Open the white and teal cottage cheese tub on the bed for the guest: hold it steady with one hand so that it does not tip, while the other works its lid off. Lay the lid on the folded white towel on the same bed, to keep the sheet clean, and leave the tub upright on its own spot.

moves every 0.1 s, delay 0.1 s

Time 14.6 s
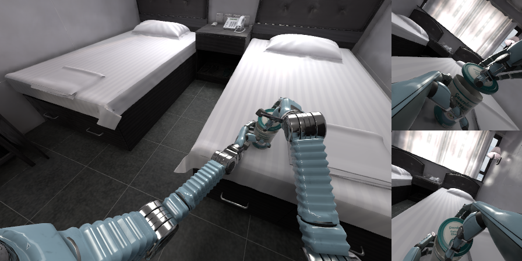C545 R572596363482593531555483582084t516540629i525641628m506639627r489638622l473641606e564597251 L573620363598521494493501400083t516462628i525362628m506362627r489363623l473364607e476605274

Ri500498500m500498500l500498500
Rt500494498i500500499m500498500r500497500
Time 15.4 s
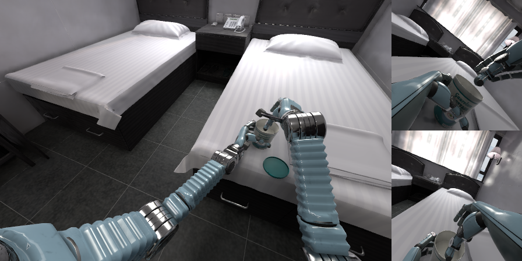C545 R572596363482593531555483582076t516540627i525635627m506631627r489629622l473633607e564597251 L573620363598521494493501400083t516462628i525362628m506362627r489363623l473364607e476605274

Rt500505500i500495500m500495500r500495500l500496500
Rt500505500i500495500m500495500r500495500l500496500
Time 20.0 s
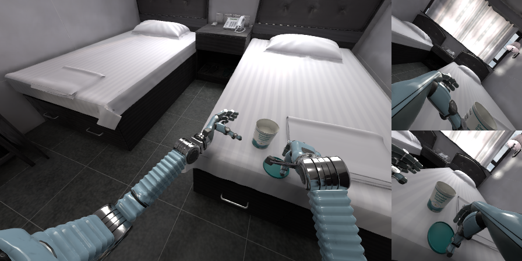C545 R580617327495600501552501585070t516546628i525632627m507632627r489633623l472635606e571607228 L541607365598521493493500400108t516477626i525345628m506345628r489344623l472344603e447608273

Ri499510498m499510499r499510498l501498502
Ri500510498m499510499r498510498l500501501
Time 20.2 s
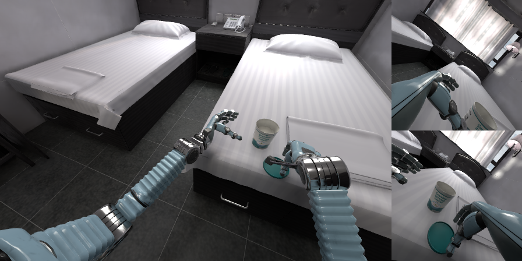C545 R580617327495600501552501585075t516546628i525636627m507638627r489639622l474636608e571607228 L541607365598521493493500400108t516477626i525345628m506345628r489344623l473346604e447608273

Ri500510498m499510499r498510497l499504500
Ri501510497m500510498r499509498
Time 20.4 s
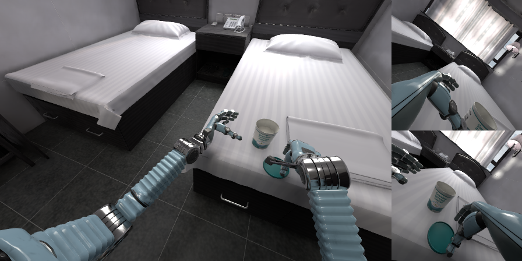C545 R580617327495600501552501585081t516546628i524643625m506644626r488644621l473636608e571607228 L541607365598521493493500400108t516477626i525345628m506345628r489344623l473346604e447608273

Ri500510497m500510498r500507498l500503499
Ri500509497m500510498r500505500l499504499
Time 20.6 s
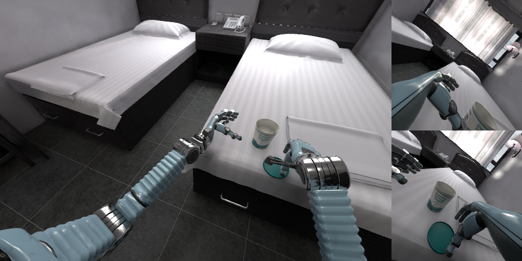C545 R580617327495600501552501585088t516546628i525649624m506651625r487651619l473639608e571607228 L541607365598521493493500400108t516477626i525345628m506345628r489344623l473346604e447608273

Rr500504500
Ri500505499m500506499r500504500
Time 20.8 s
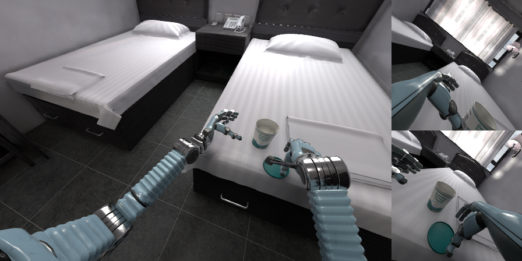C545 R580617327495600501552501585094t516546628i525655622m506657624r487654619l472641607e571607228 L541607365598521493493500400108t516477626i525345628m506345628r489344623l473346604e447608273

Ri501504500m500505500r500504500l500503499
Rr500504500l500503499
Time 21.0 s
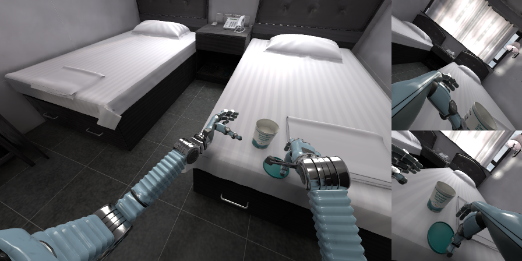C545 R580617327495600501552501585097t516546628i525658622m506660624r487656619l472642607e571607228 L541607365598521493493500400108t516477626i525345628m506345628r489344623l473346604e447608273

Ri500504499m500504500r500504500
Ri500504499m500504500r500504500l499503499
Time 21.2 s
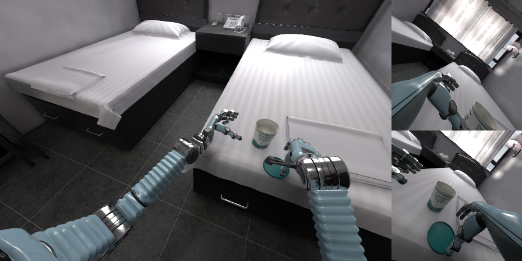C545 R580617327495600501552501585098t516547629i526660622m506663624r487659619l472645606e571607228 L541607365598521493493500400108t516477626i525345628m506345628r489344623l473346604e447608273

R498505501i500504499r500504500
R495513503i500503500m500504500r500504499l499503499
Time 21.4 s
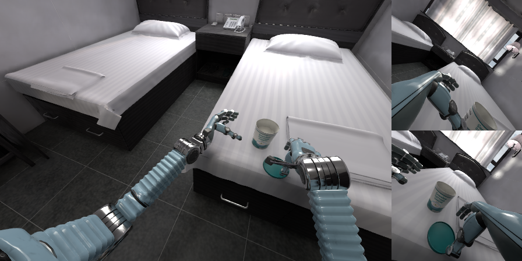C545 R580617327495600501552501585102t516546628i525663621m506665624r487662619l472646606e571607228 L541607365598521493493500400108t516477626i525345628m506345628r489344623l473346604e447608273

R493518504i500503500m500504500r500504499l500502499
R494518504i500503499r500504499l500502499
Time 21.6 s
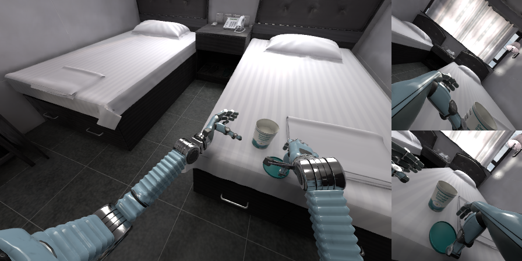C545 R579621328495600501552501585104t516546628i525665621m506668624r487664618l471648605e569608227 L541607365598521494493500400108t516477626i525345628m506345628r489344623l473346604e447608273

R496513502i500504499m500504500l500502499
R498505500i500504499m500504500r500503500
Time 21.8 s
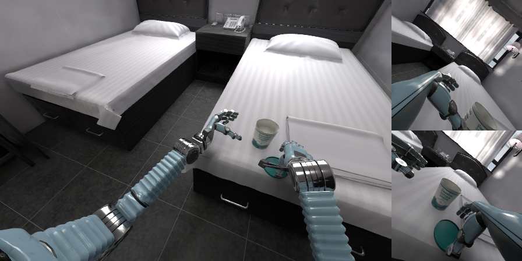C545 R578625329495600501552502585106t516546628i525666620m506670624r487667618l471649605e568608226 L541607365598521494493500400108t516477626i525345628m506345628r489344623l473346604e447608273

Rr500503499l499502499
Ri501503499m500504500r500503499l499502499
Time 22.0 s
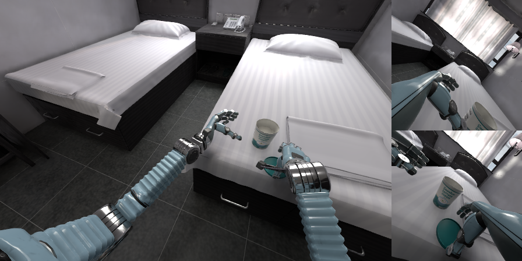C545 R577625329495600501552501585108t516546628i526670619m506673624r487669618l471650604e568608226 L541607365598521494493500400108t516477626i525345628m506345628r489344623l473346604e447608273

R500500500i500501500m500501500r500501500l500500501
R500503500i500501500m500501500l500500501
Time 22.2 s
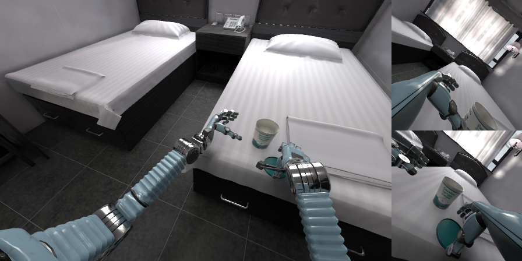C545 R577625329495600501552501585108t516545629i526671619m506675624r487670617l470651604e568608226 L541607365598521494493500400108t516477626i525345628m506345628r489344623l473346604e447608273

R500509500i500501499m500502499r500501500l501500500
R500512500i500502499m500502499l500502499
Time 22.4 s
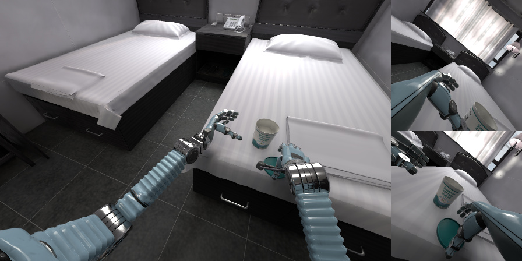C545 R577627329495600501552501585108t516545628i526672619m506675624r487670617l471651604e568609226 L541607365598521494493500400108t516477626i525345628m506345628r489344623l473346604e447608273

R500512500
R500509500m500501500r500501500
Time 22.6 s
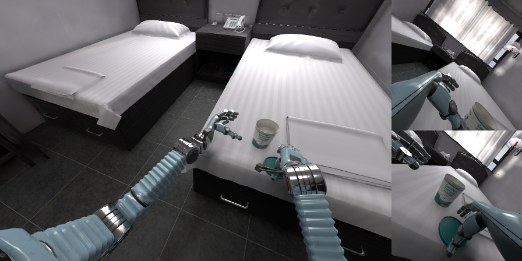C545 R577630329495600501552501585108t516545628i526673618m506677623r487671617l471653603e567609225 L541607365598521494493500400108t516477626i525345628m506345628r489344623l473346604e447608273

Ri500501500l499502499
Rr500501500
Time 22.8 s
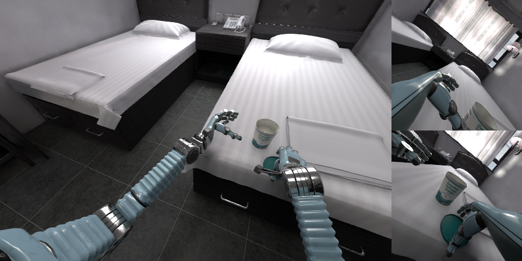C545 R577631329495600501552501585108t516545628i526674618m506677623r487672617l470653603e567609225 L541607365598521494493500400108t516477626i525345628m506345628r489344623l473346604e447608273

Rm500501500r500501499l499502499
Ri500501499r500502499l500502499
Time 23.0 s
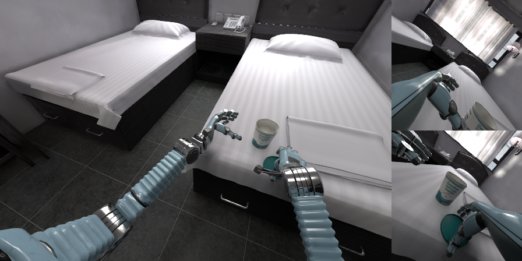C545 R577631329495600501552501585108t516546628i526675617m506679623r487674616l470656602e567609225 L541607365598521494493500400108t516477626i525345628m506345628r489344623l473346604e447608273

Ri500502499m500501500l500502498
Ri500497502m501497502r501497502l501500500
Ri501497502r501497502l500501499
hold
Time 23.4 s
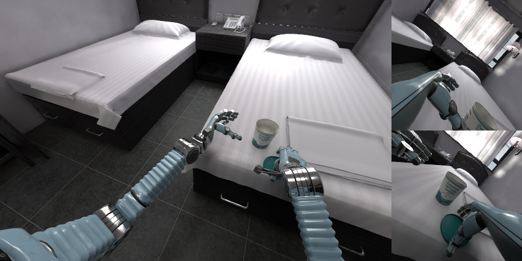C545 R577631329495600501552501585108t516546628i526673619m507677624r487671618l470656601e567609225 L541607365598521494493500400108t516477626i525345628m506345628r489344623l473346604e447608273

Ri501497502m500497502r501497502
Rm500497502
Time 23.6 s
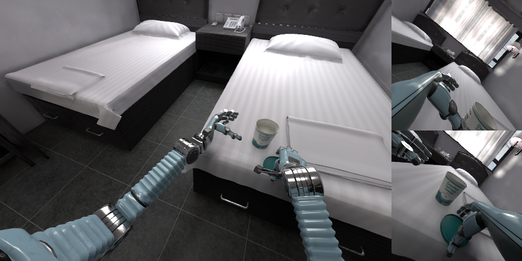C545 R577631329495600502552501585108t516545628i527672620m507676625r488670618l470657601e567609224 L541607365598521494493500400108t516477626i525345628m506345628r489344623l473346604e447608273

Ri500497502r500497502l500501499
Ri500497502m500497502r500497502
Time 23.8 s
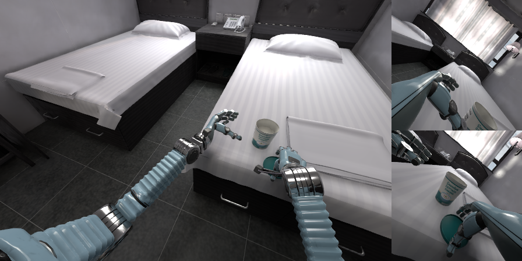C545 R577631329495600502552501585108t516545628i527669622m507675625r488668620l470658600e567609225 L541607365598521494493500400108t516477626i525345628m506345628r489344623l473346604e447608273

Ri500497502r500497502
Ri500497502m500497502r500497502
Ri500497502r500497502
Ri500497502r500497502
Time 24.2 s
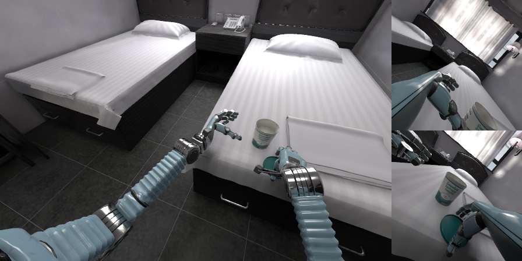C545 R577631329495600502552501585108t516546628i527666624m507675626r488664622l470658600e567609224 L541607365598521494493500400108t516477626i525345628m506345628r489344623l473346604e447608273

Ri500497502r500497502
Ri500497502r500497501
Ri500497502
Ri500497502
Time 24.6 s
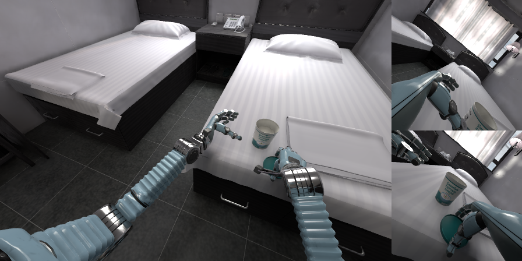C545 R577631329495600502552501585107t516546628i527663626m507675626r488661624l470658600e567609224 L541607365598521494493500400108t516477626i525345628m506345628r489344623l473346604e447608273

Ri499497502r500498501
Ri499497501
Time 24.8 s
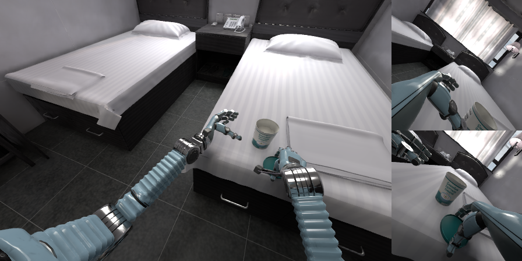C545 R577631329495600502552501585105t516546629i527661627m507675626r488661624l470658600e567609224 L541607365598521494493500400108t516477626i525345628m506345628r489344623l473346604e447608273

hold
Ri500498501m500497502
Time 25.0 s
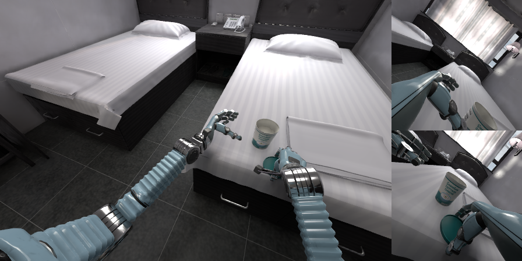C545 R577631330495600502552501585104t516547628i526660627m507675626r488659624l470658600e567609224 L541607365598521494493500400108t516477626i525345628m506345628r489344623l473346604e447608273

Ri500498501
hold
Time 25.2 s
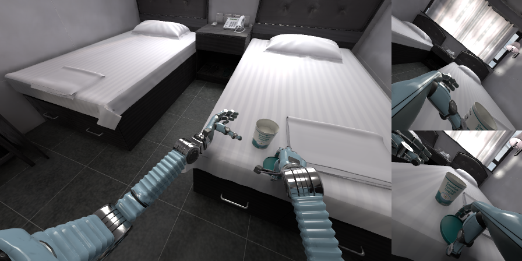C545 R577631330496600502552501585105t516546628i526659627m507674626r488659625l470658600e567609224 L541607365598521494493500400108t516477626i525345628m506345628r489344623l473346604e447608273

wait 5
R500500500
R501500501
Rm500497502
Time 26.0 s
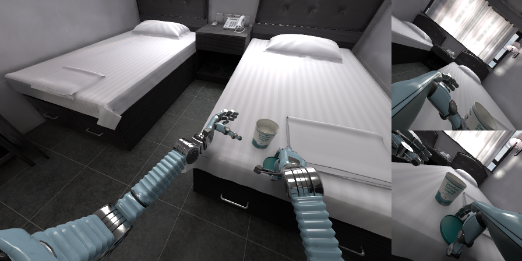C545 R578631330495600502552501585104t516546628i526659627m507674627r488659625l470658600e567609225 L541607365598521494493500400108t516477626i525345628m506345628r489344623l473346604e447608273

Rm500497502
R500500500i500499500
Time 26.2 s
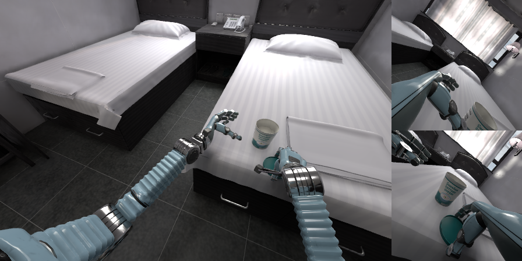C545 R578630330496600502552501585103t516546628i526658628m507673627r488659625l470658600e567609225 L541607365598521494493500400108t516477626i525345628m506345628r489344623l473346604e447608273

Rm500497502
Ri500499500
Ri500499500
hold
Ri500498501m500497502
Ri500498501
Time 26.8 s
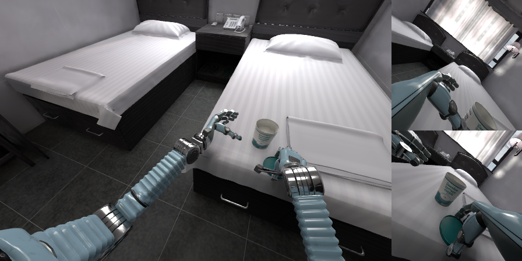C545 R578630330496600502552501585102t516545628i526656628m507673628r488659625l470658600e567609225 L541607365598521494493500400108t516477626i525345628m506345628r489344623l473346604e447608273

Ri500497501
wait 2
R500501500i500499500
R500502501501500500500t500501500
